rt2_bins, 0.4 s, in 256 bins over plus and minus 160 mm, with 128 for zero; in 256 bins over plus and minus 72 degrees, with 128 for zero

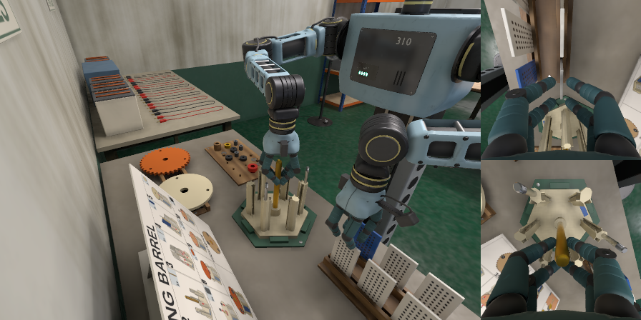R 461 10 162, -1 2 -100, -86 50 2, 12, tips 19 -13 131, 19 15 131, -19 7 128, -19 -6 128. L 437 216 137, 0 0 -100, 100 -1 0, 14, tips 19 15 131, 19 -15 131, -19 -15 131, -19 15 131. Base. Camera 801 396 538, -42 -73 -54, -86 51 -1

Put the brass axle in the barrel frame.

0 128 127 132 128 128 129 109 128 104 128 128 152 128 128 154 130 128 101 130 129 128 109 128 128 128 221 128 128 128 128 128 128 128 128 128 128 128 128 128 128 128
